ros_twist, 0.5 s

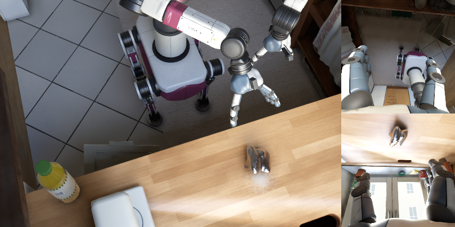R 744 48 1148, 59 13 -80, -21 98 0, 126, tips 0 -75 145, 23 74 147, 0 74 147, -23 74 147. L 501 250 1002, -2 0 -100, 0 -100 0, 126, tips 0 76 145, 23 -74 147, 0 -74 147, -23 -74 147. Camera 1174 -339 2240, -42 12 -90, 31 95 -2

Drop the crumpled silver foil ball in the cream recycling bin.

right_twist: {linear: {x: 0.003, y: -0.001, z: -0.093}, angular: {x: 0.01, y: 0.01, z: 0.00}}
right_gripper: {position: 0.126}
right_thumb: {thumb_x: 0.000, thumb_y: 0.000, thumb_z: 0.000}
right_index: {index_x: 0.000, index_y: 0.000, index_z: 0.000}
right_middle: {middle_x: 0.000, middle_y: 0.000, middle_z: 0.000}
right_ring: {ring_x: 0.000, ring_y: 0.000, ring_z: 0.000}
left_twist: {linear: {x: 0.001, y: 0.001, z: -0.088}, angular: {x: 0.00, y: 0.00, z: 0.00}}
left_gripper: {position: 0.126}
left_thumb: {thumb_x: 0.000, thumb_y: 0.000, thumb_z: 0.000}
left_index: {index_x: 0.000, index_y: 0.000, index_z: 0.000}
left_middle: {middle_x: 0.000, middle_y: 0.000, middle_z: 0.000}
left_ring: {ring_x: 0.000, ring_y: 0.000, ring_z: 0.000}
